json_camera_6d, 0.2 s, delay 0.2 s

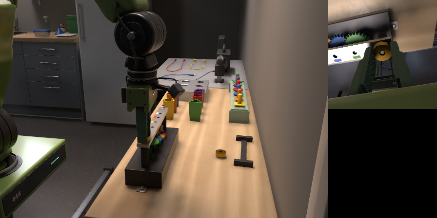R -46 71 729, 0 94 33, -14 33 -93, 27. Base. Camera 426, 0 -94 -33
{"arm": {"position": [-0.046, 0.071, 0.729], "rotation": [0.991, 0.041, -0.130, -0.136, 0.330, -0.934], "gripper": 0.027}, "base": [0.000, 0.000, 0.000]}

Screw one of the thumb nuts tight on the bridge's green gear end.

{"arm": {"position": [-0.046, 0.071, 0.729], "rotation": [0.991, 0.041, -0.130, -0.136, 0.330, -0.934], "gripper": 0.042}, "base": [0.000, 0.000, 0.000]}
